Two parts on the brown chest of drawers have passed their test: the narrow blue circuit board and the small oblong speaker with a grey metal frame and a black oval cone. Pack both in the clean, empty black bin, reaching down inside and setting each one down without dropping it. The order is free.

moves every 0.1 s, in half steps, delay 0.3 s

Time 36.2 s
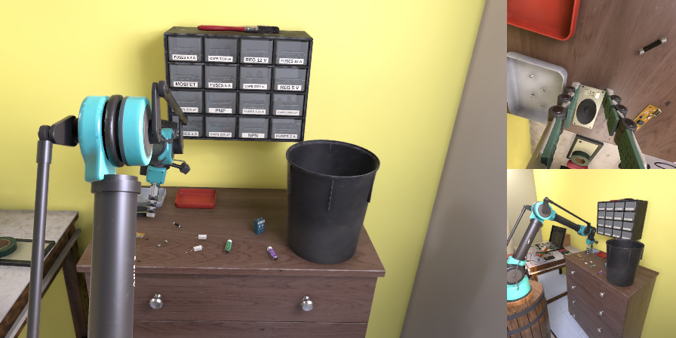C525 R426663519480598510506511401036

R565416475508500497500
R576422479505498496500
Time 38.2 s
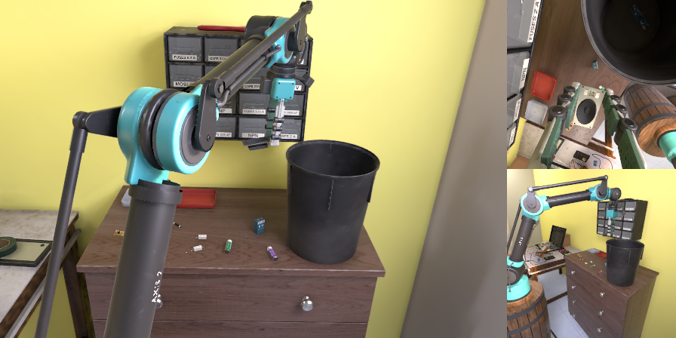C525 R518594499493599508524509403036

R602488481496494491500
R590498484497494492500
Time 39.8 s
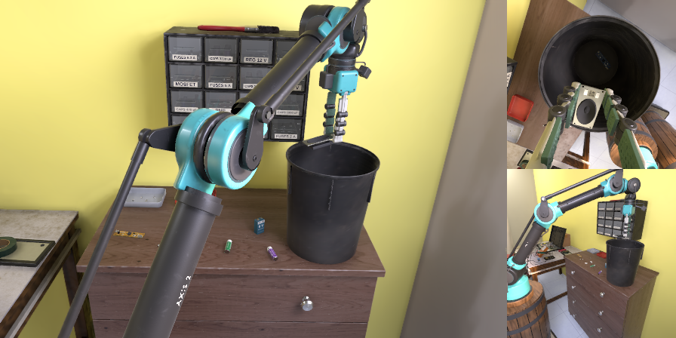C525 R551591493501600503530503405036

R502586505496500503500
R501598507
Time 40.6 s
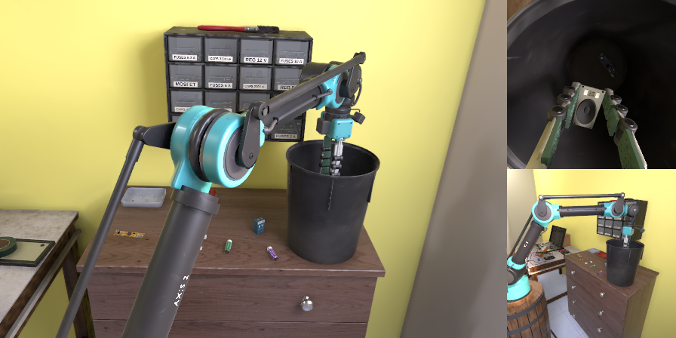C525 R552627496498600500531501405036

R501592507498500504500
R499582506498500504500
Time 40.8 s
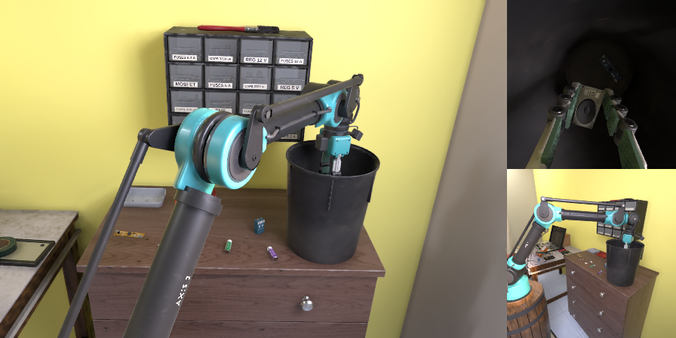C525 R552639497497600499531500405036

R500566504
R498550504497500501500
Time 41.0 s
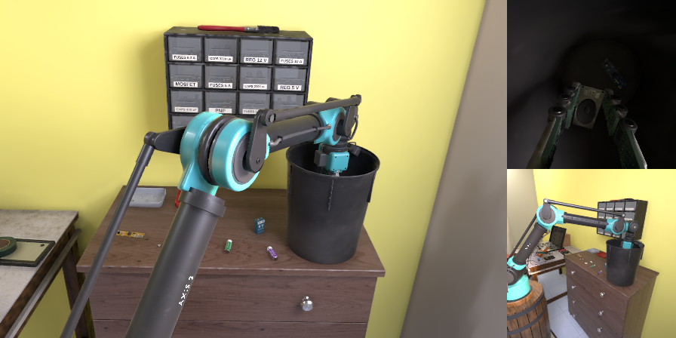C525 R553650498496600498531499405036

R499534502
R499520502499500502515
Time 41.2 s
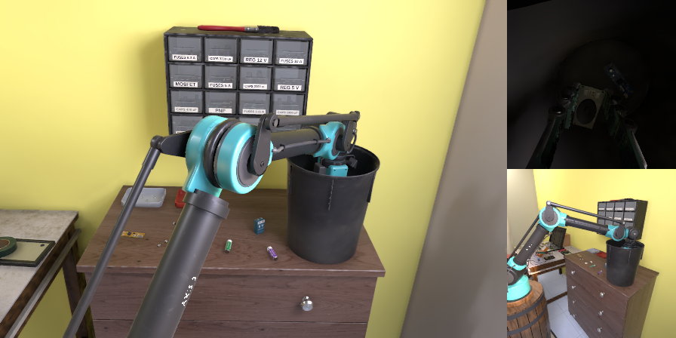C525 R553658499495600497531499405036

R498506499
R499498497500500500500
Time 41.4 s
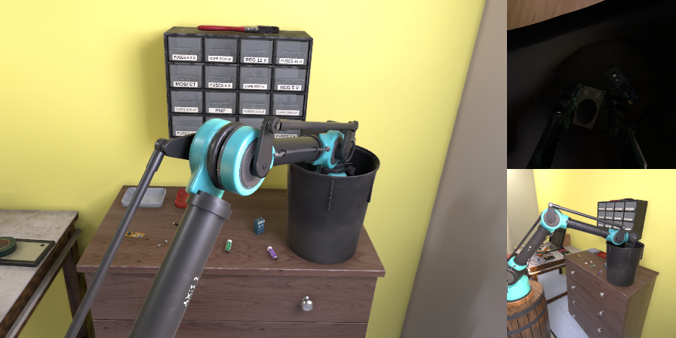C525 R553663499495600496531498405036

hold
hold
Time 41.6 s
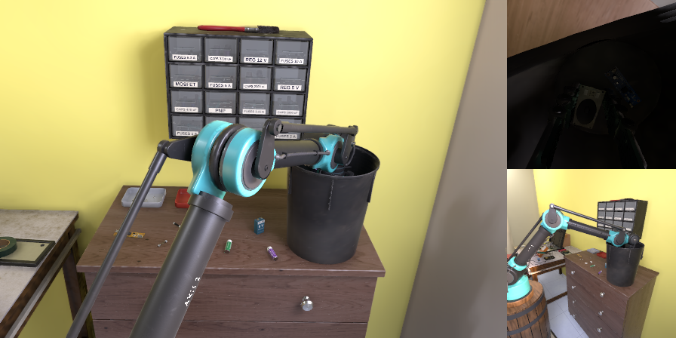C525 R553664500494600496531498405036

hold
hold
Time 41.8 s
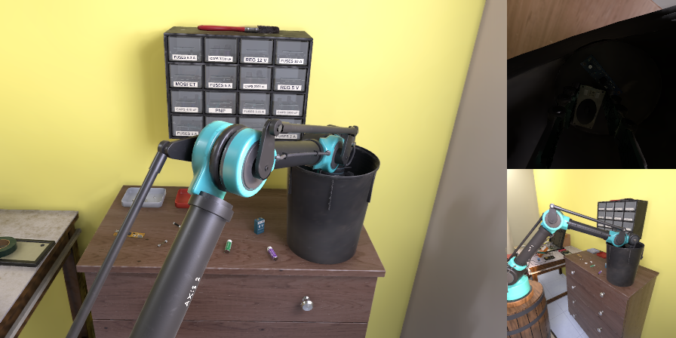C525 R553664499494600496531498405043

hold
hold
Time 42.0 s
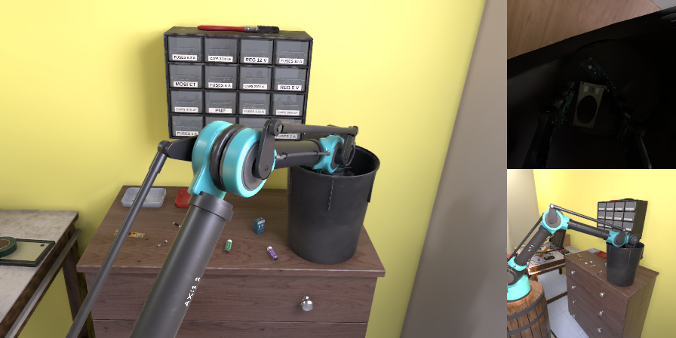C525 R553664499495600496531498405051

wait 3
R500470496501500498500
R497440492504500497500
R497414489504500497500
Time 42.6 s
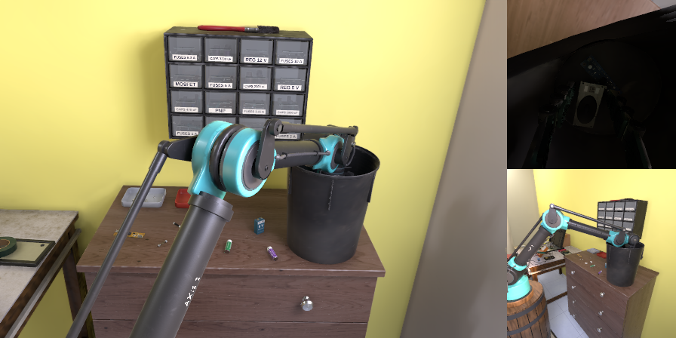C525 R553664499495600496531498405051

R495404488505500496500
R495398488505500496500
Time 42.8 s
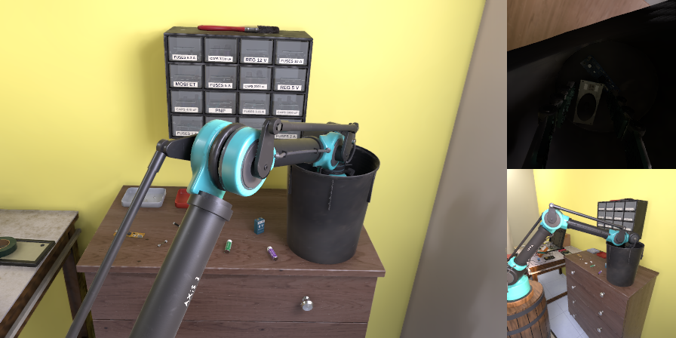C525 R553658499495600497531499405051

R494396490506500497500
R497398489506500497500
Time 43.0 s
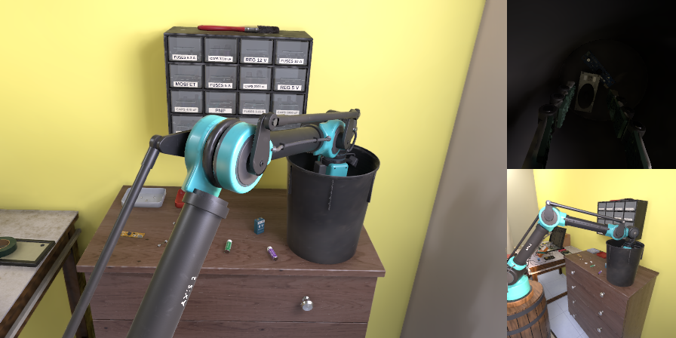C525 R553648498497600498531499405051

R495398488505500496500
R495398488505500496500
